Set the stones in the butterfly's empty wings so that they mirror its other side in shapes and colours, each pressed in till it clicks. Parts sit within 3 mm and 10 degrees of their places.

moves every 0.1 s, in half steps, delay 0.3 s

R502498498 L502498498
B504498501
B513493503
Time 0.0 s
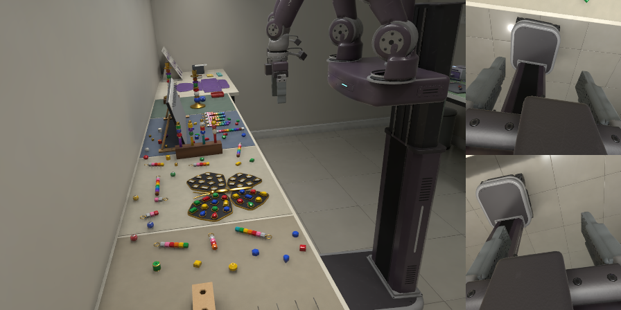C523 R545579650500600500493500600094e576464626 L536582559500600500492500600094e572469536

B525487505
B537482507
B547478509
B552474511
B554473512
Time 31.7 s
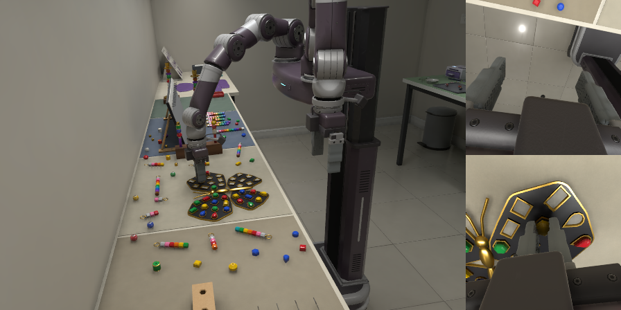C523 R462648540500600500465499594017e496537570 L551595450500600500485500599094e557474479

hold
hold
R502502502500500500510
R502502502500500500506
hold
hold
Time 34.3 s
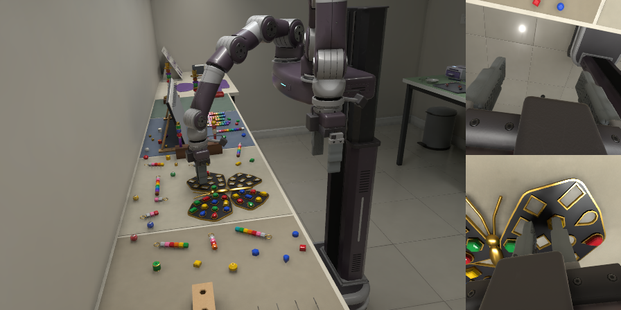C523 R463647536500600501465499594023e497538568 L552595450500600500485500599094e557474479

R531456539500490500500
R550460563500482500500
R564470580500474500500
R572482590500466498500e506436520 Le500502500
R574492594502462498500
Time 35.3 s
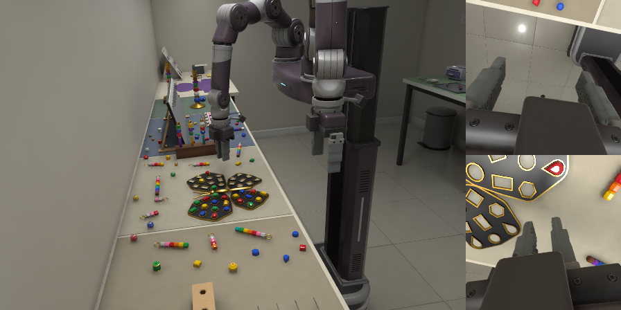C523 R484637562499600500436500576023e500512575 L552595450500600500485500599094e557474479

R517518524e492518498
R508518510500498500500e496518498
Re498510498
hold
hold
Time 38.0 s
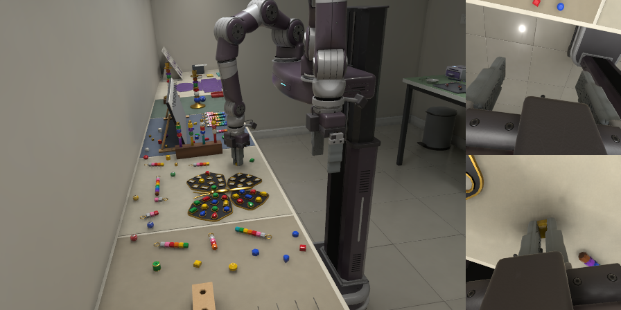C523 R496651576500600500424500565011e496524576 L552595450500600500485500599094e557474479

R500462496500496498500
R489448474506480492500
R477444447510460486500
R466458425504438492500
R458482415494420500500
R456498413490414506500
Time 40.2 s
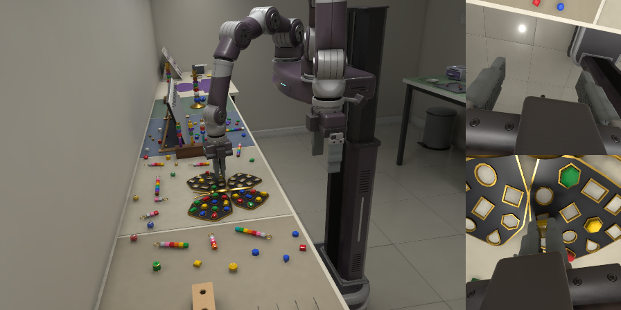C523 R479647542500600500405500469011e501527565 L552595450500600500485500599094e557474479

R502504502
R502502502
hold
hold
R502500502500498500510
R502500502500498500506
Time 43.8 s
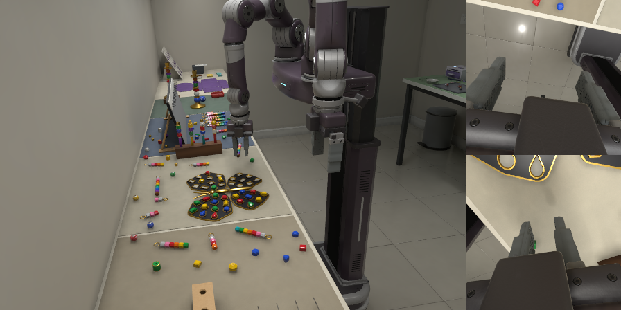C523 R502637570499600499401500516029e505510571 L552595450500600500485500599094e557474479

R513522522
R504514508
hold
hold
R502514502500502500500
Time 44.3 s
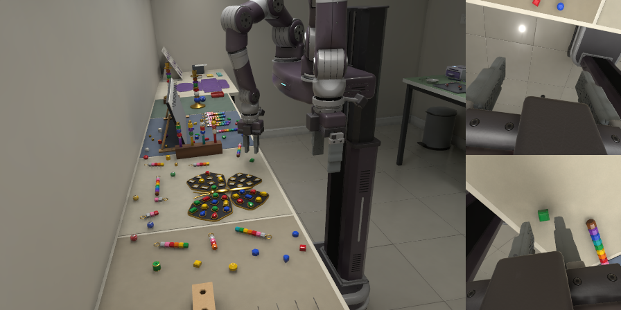C523 R511641583500600500407500537029e503515575 L552595450500600500485500599094e557474479

R500530502500504500500
R500536502
R500532502
R500524502
R502514502
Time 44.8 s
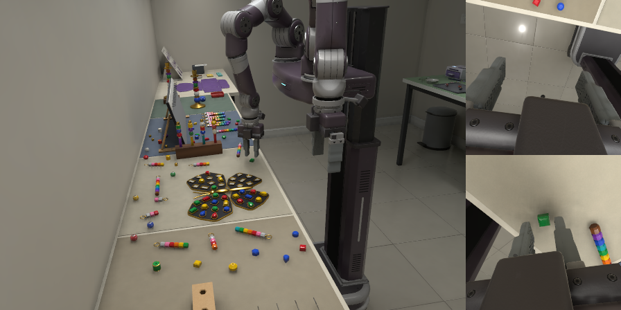C523 R510646583500600500408500538029e502519575 L552595450500600500485500599094e557474479

hold
hold
hold
R500498502500500500471
hold
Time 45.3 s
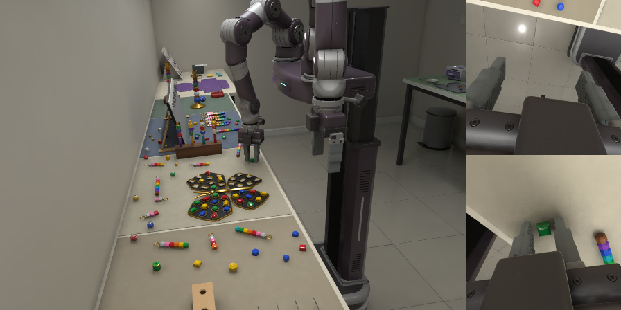C523 R511651583500600500408500538029e502525574 L552595450500600500485500599094e557474479

hold
hold
R500490502
R500472502
R490454490506500494500
R471442471516500482500e492438488 Le500500502
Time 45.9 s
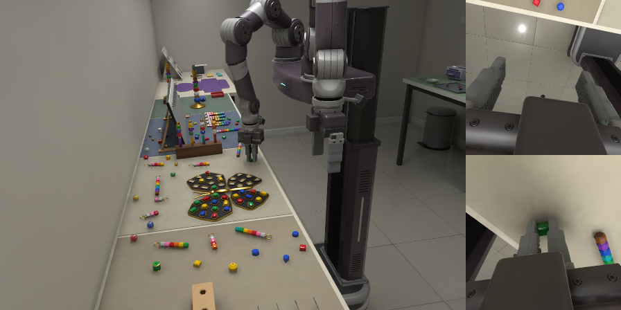C523 R510650583500600500408500538015e502525574 L552595450500600500485500599094e557474479

R447446447516500480500
R422462426506500494500
R408480414494500506500
R404488412490500512500
R404496410488500512500
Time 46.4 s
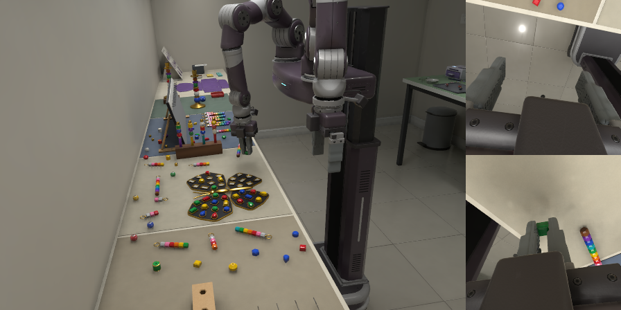C523 R504639577509599508408505538015e501513573 L552595450500600500485500599094e557474479

R406502410490498512500
R406508412492498508500
R410514414
R418520422
R432524434
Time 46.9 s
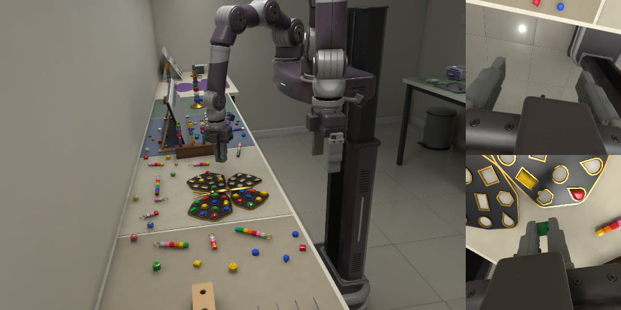C523 R478637552502600502407501538015e498516570 L552595450500600500485500599094e557474479

R453526457
R478528481
R496524496
hold
hold
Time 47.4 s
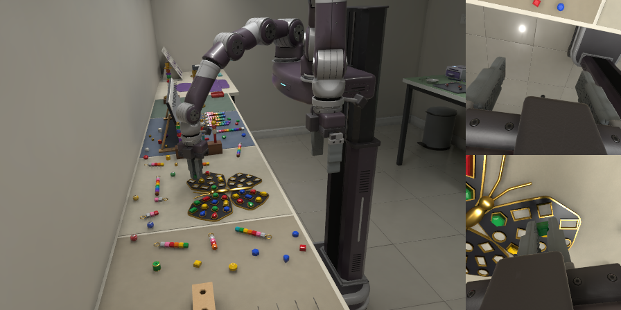C523 R458642534501600501407501537015e495537568 L551595449500600500485500599094e557474479

hold
hold
hold
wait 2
R502506502
R500512502
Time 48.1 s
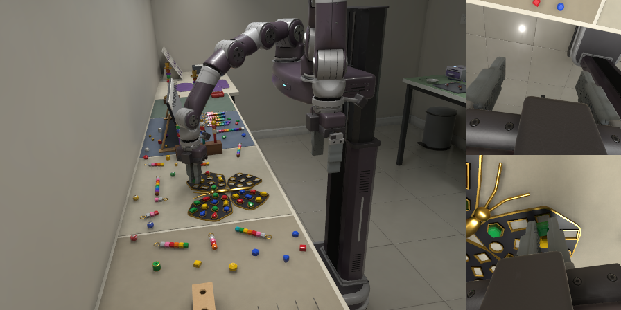C523 R457645533500600500407500537015e495542568 L551595450500600500485500599094e557474479

R500514502
R500510500
R502510502
R502506502
hold
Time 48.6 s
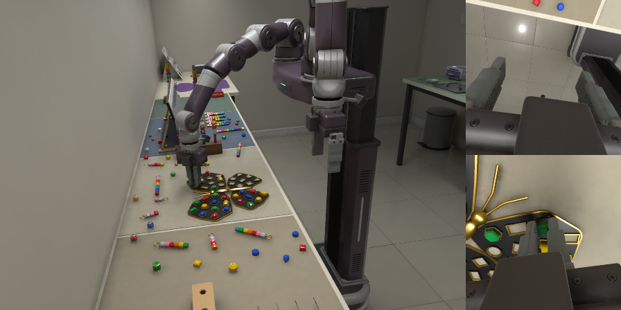C523 R457648533500600500407500537015e496545568 L551595450500600500485500599094e557474479

hold
R502502502500502500500
hold
hold
R502502502500500500510
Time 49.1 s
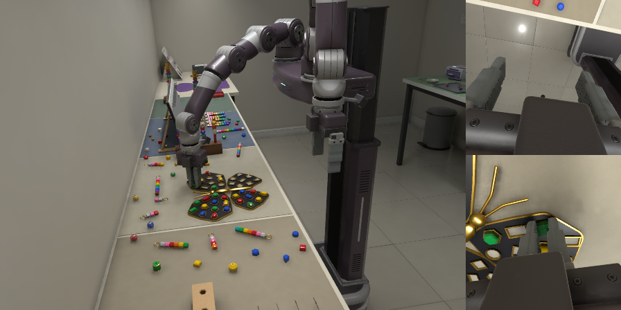C523 R457649532500600500407500538015e496546568 L552595450500600500485500599094e557474479

R502502502500500500506
hold
hold
R502496502
R502486502
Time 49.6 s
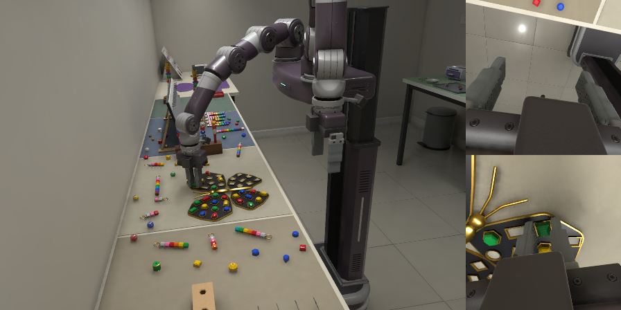C523 R457649532500600500408500538021e496547568 L551595450500600500485500599094e557474479

R504478502
R516482498
R526492493
R522498493
R512506498
R504520502
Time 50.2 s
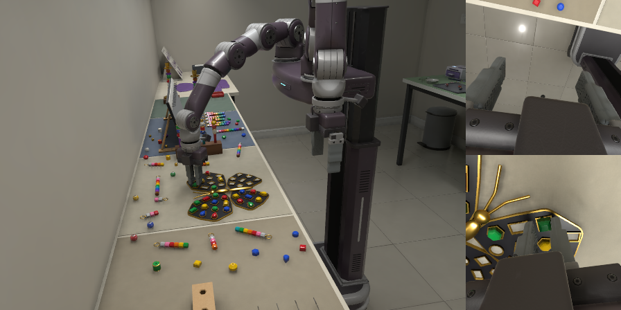C523 R458647532500600500408500538021e496542567 L551595450500600500485500599094e557474479

R502528504
R502530504
R502528504
R502516504
R502502504
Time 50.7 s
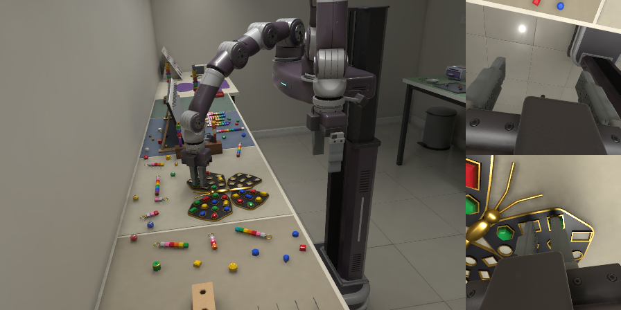C523 R461647531499600500408499538020e497543566 L552594450500600500485500599094e557474479

R502500504
hold
hold
hold
R502480504500500500515
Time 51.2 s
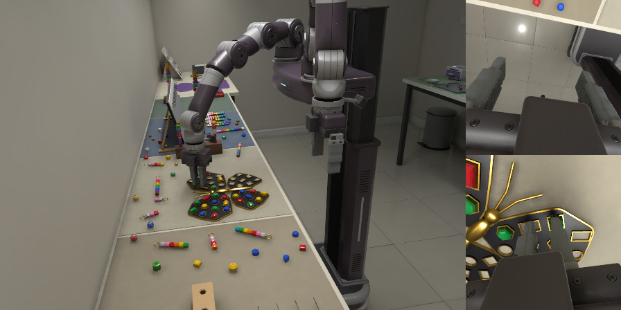C523 R461647531500600501408499538021e497542566 L551595449500600500485500599094e557474479

R502460512500498500500
R505442542498496500500
R510434578500492500500
R516432600500488500500
R515432612500486498500
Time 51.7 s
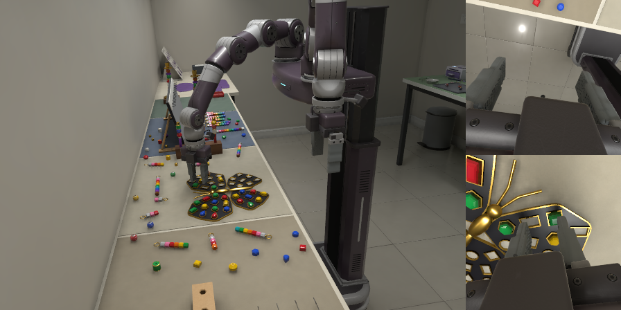C523 R461643532500600500407500538036e497537566 L551595449500600500485500599094e557474479

R515434614502486498500
R515436614502484500500e491410558 Le500502500
R517434614502480500500
R517434614502480498500
R515436616502480498500
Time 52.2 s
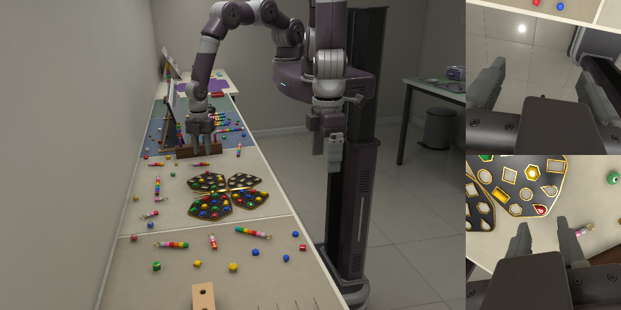C523 R465626557499600499404500528036e494509578 L552595450500600500485500599094e557474479

R515438616502480498500
R517448620502478500500
R517462624502478500500
R517482628502480498500
R517504626502482498500
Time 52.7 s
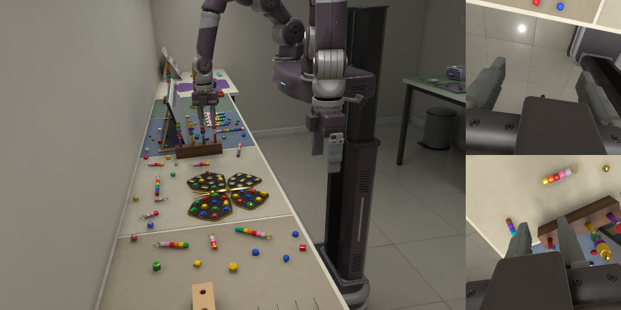C523 R469609587499600499401500510036e494487598 L552595450500600500485499599094e557474480

R515544610502486500500e495504544 Le498496492
R512580588502490500500
R506606562e439592546 Le500500500
R505618544502496500500e437606534
R505608530e443600527 Le500502508
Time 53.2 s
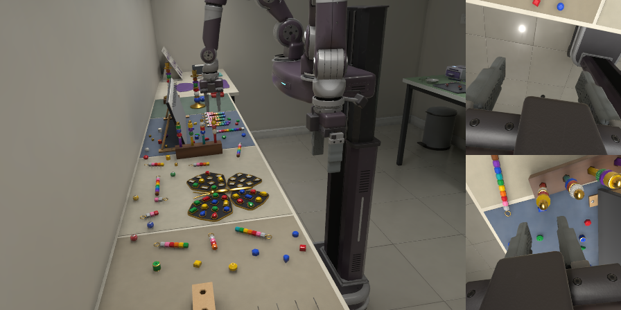C523 R473608619499600500400499493036e494484620 L552594450500600500485500599094e557474479

R503590522500498502500e459584521
R502564514
R504542508
R502520502
hold
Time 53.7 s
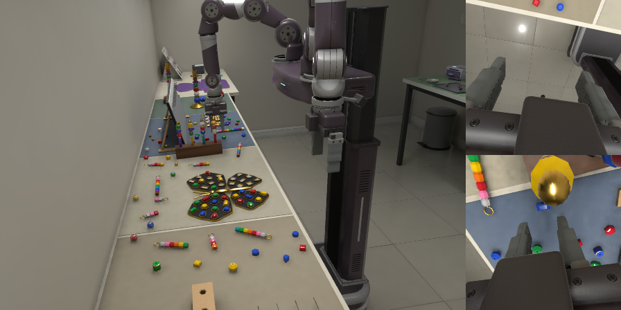C523 R475635630500600500401500489036e480509629 L551595450500600500485500599094e558474480

hold
hold
R500516500
R500532500
R500536500
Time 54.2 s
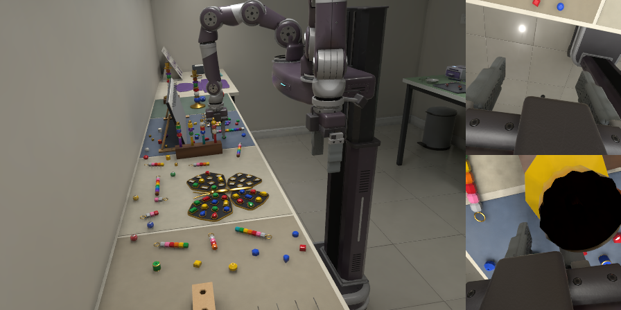C523 R475641631500600500401500489036e479514630 L551595450500600500485500599094e558474480

R500534500
R502524500
R502512502
R502504502
hold
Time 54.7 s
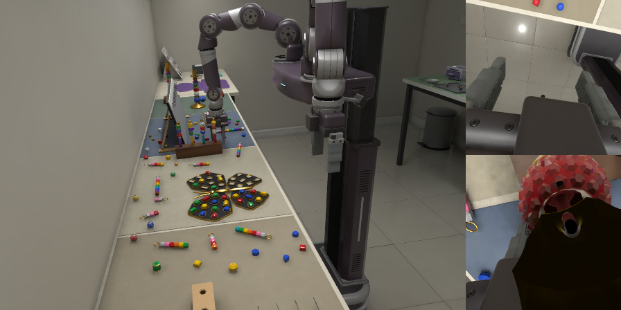C523 R474649631500600500401500489036e477522630 L551595450500600500485500599094e558474480

hold
hold
R500498502500500500464
hold
hold
R502500500
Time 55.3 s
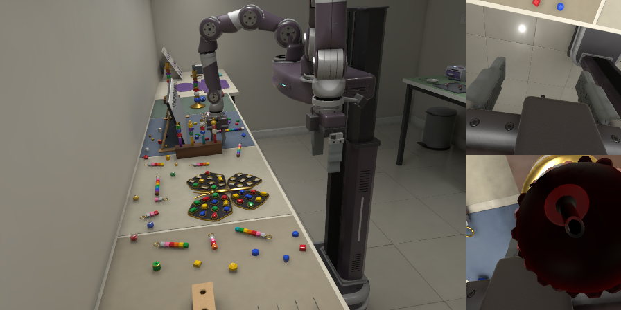C523 R475651631500600500401500489036e477524630 L551595450500600500485500599094e558474480

R502488500
R502470500
R504442498
R508410494500500498500
R512388486498498492500
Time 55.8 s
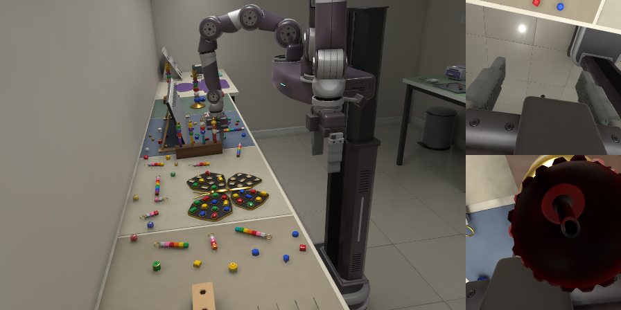C523 R474650631500600500401500489022e477523630 L551595450500600500485500599094e558474480

R521380479498496482500
R527380469499494478500
R531382459500492480500
R540410439500486484500
R548458415502478490500e525468467 Le498494490
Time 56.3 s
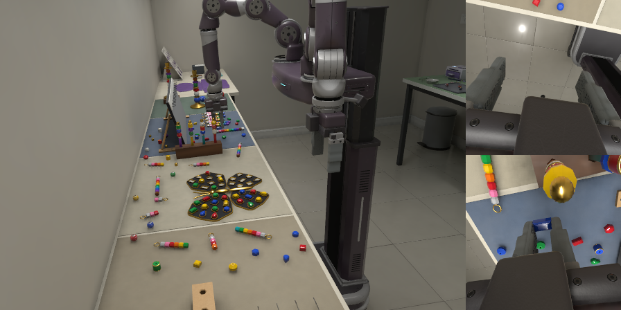C523 R477626628505600500401505487022e483499627 L552595450500600500485500599094e558474480

R551502399502472496500e514500406 Le498494492
R549534393502468500500
R543552393500466500500
R537556395500464500500
R533556393498464502500
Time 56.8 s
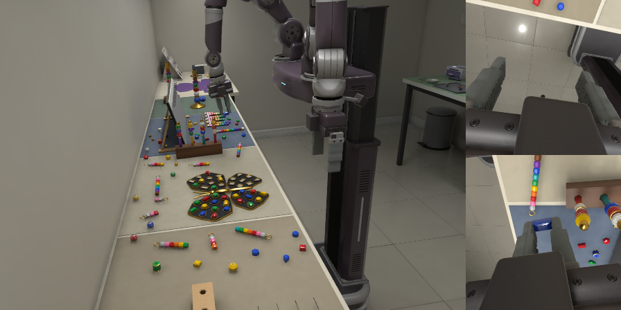C523 R487608609515599504405516472022e493484609 L552594450500600500485500599094e557474479

R529554391496464504500
R523554389494464506500
R517554386490466508500
R513556386488470508500
R507554386488472508500
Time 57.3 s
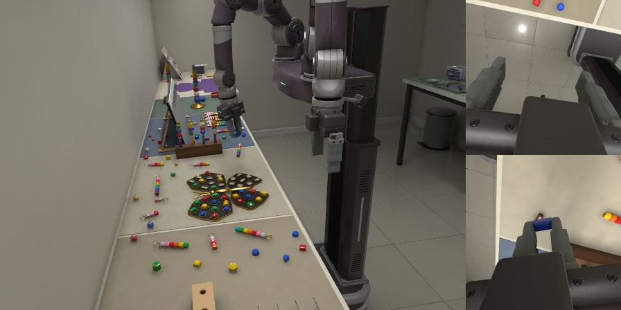C523 R496623579511599510419515443022e499498580 L551595450500600500485500599094e557474479

R503550394488476508500
R500546410488484508500
R500540436490490506500
R501536468
R500526492
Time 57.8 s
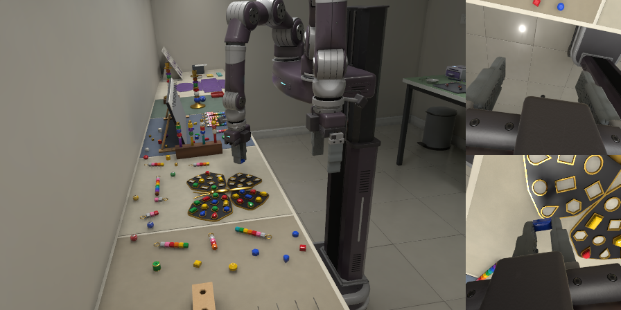C523 R498638549503600505438505422022e509513562 L552595449500600500485500599094e557474479

hold
R500500500
hold
hold
R502506500
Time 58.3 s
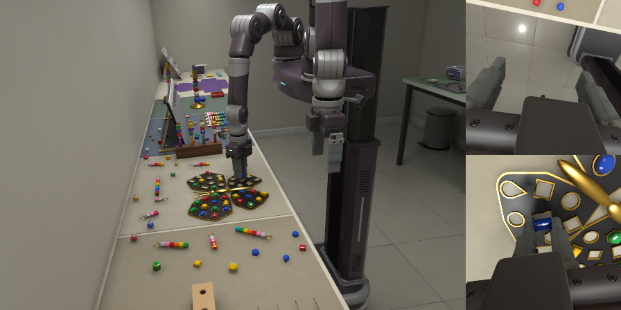C523 R498646540500600500441500419022e511522558 L552595450500600500485500599094e557474479

R502512500
R502512502
R502510502
R502508502
R502506502
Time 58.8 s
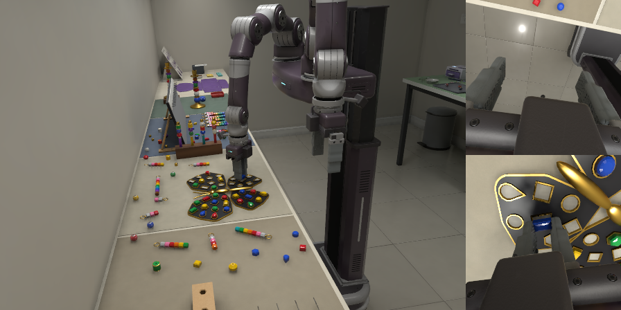C523 R498647540500600501441500419022e511524558 L552595450500600500485500599094e557474479

hold
hold
R502502500500500500510
R502502500500500500506
hold
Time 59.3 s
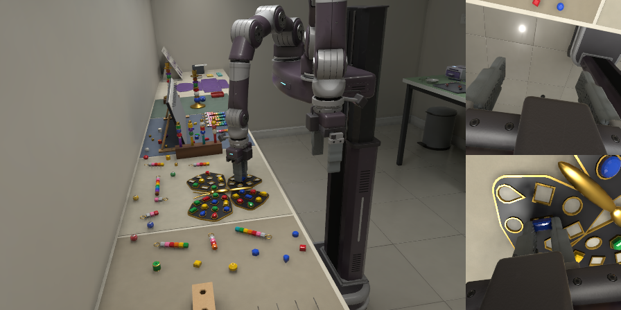C523 R498649540500600500441500419022e511525557 L552595450500600500485500599094e557474479

hold
hold
hold
R500492502
R500480504
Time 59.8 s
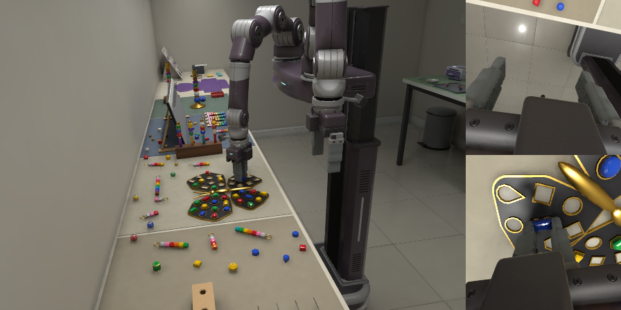C523 R498649540500600501441500419028e511526557 L552595450500600500485500599094e557474479

R510478510
R524488519
R527498521
R518502514
R508512506
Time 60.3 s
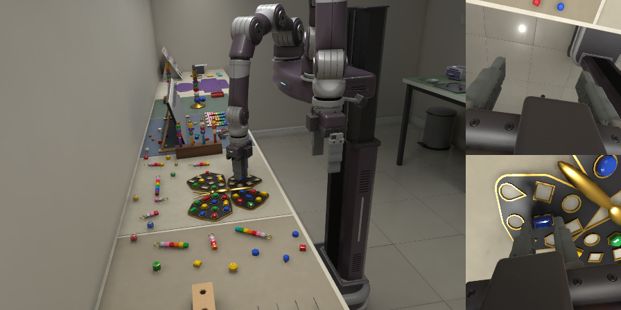C523 R499646540500600500441500419028e511523558 L552595450500600500485500599094e557474479

R502524504
R500524504
R502524504
R500518504
R500506504
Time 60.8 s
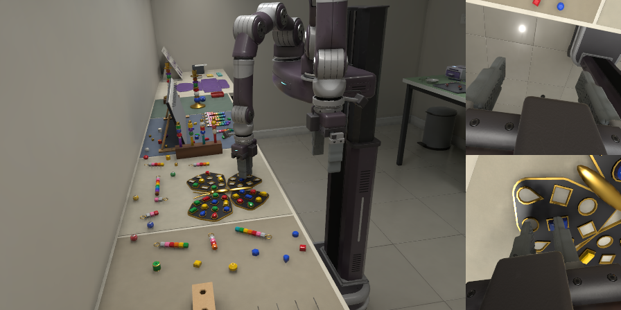C523 R503647543499600500441499419027e512523557 L552594450500600500485500599094e557474479

R502500504
hold
hold
hold
hold
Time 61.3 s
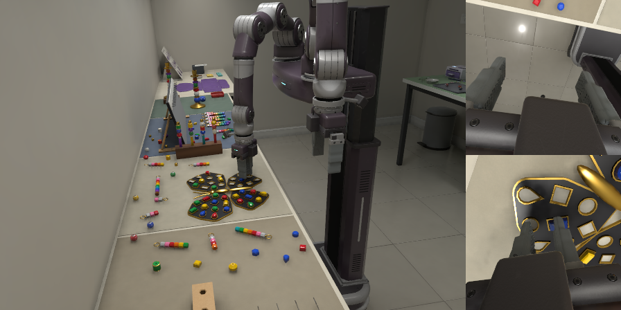C523 R503647543499600500441499419028e513522557 L552595449500600500485500599094e557474479

R500482504500500500503
R496462508500502500500
R475446527500514500500
R455438551500528498500
R440434569500540498500
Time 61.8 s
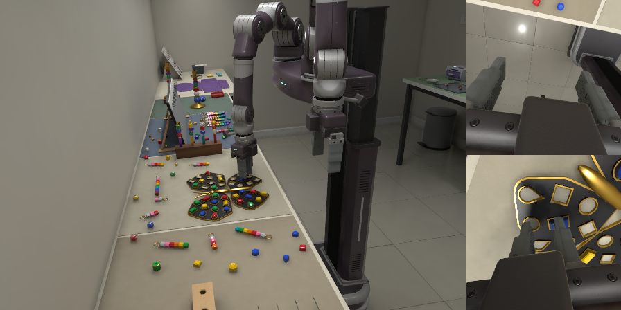C523 R503646543500600500441500419031e513521557 L552595449500600500485500599094e557474479

R434436578502552500500
R434436582502562500500
R438436584502568498500
R440434585502572498500
R440434587502578500500
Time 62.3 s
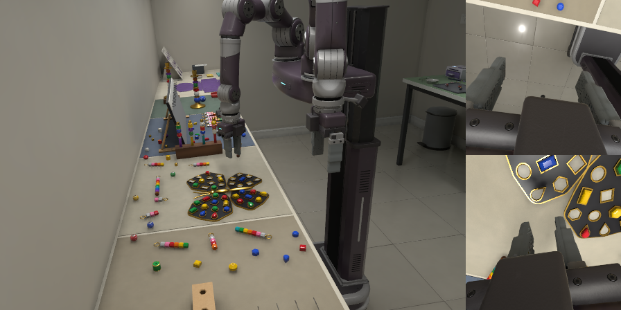C523 R491630557500600500420500440031e503505570 L552595450500600500485500599094e557474479

R442436589502582502500
R444438591502584502500
R448446591502584502500
R450456591502584500500
R452468593502584500500
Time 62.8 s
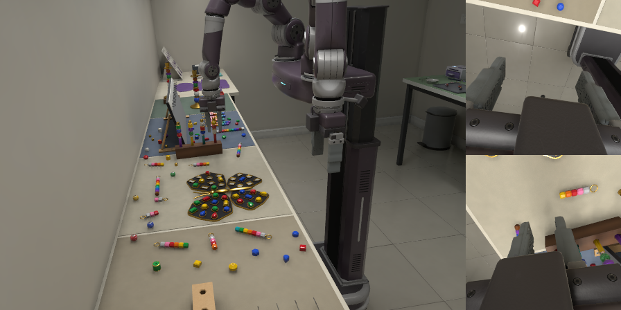C523 R474612579501600499400501504031e496490591 L552595450500600500485500599094e557474479

R454480597502584500500
R453488601502584500500
R453496605502584500500
R459520605502578500500
R463546601502568502500
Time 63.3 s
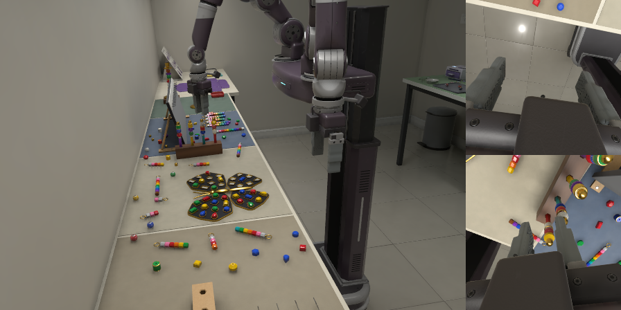C523 R461602603500600499432501573031e493484610 L552595450500600500485500599094e557474479

R470574587502554504500
R474594569502540508500
R481604560502530512500
R483602556502524514500
R487588548502520510500
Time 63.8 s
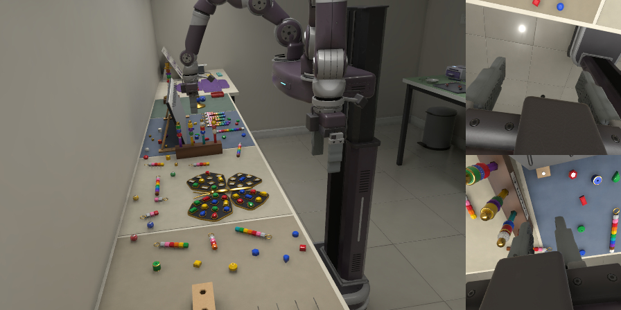C523 R450611629499600500491500600031e485493627 L552595450500600500485500599094e557474479

R491574538502514506500
R495554524500508504500
R500536512
R500520504
hold
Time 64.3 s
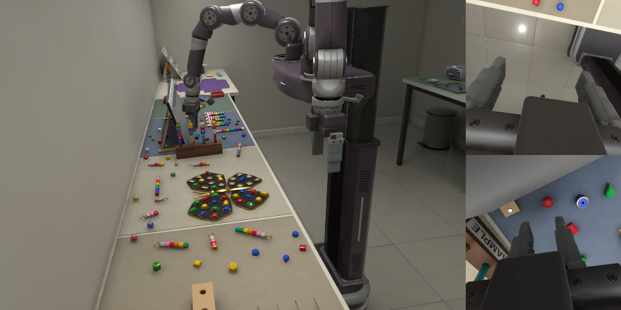C523 R446636642492600501513500599031e478515636 L551594450500600500485500599094e557474479

hold
hold
R502498502
R502500502
R498514502
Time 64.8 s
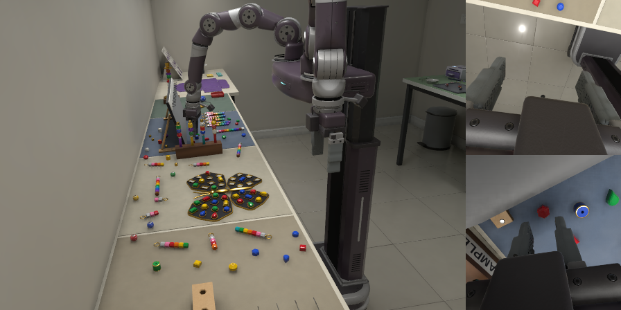C523 R445641644491600501514500599031e478520637 L552595450500600500485500599094e557474479

R494530504
R494536504e488534502 Le500500502
R498532502
R502522502
R502512502
hold
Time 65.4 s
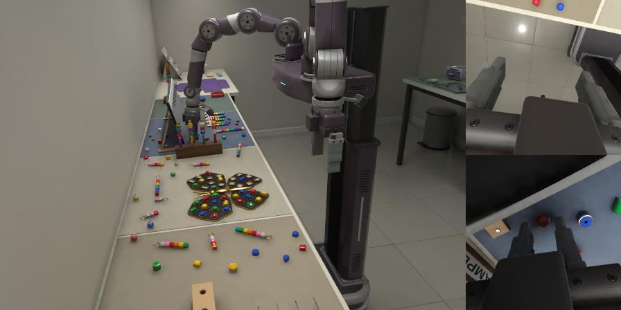C523 R444647644492600501514500599031e476526638 L551595450500600500485500599094e557474479

hold
R500498500
hold
hold
hold
R502498502500500500469
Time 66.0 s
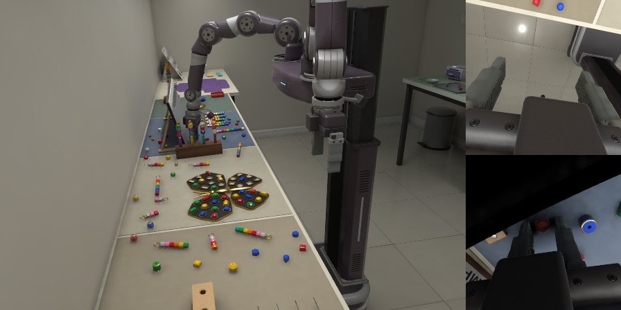C523 R444650644491600501514500599031e476529638 L551595450500600500485500599094e557474479

hold
hold
hold
R502488500
R502468500
R506442492500500498500
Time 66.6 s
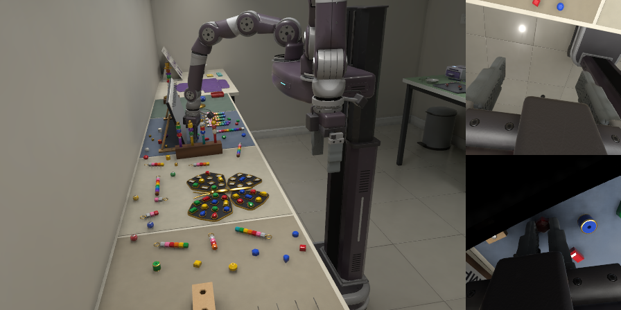C523 R444650644491600501514500599017e476529638 L552595450500600500485500599094e557474479

R513414478500502494500
R523398461498504488500
R531392447498506486500
R534390439498508488500
R534392437498508494500
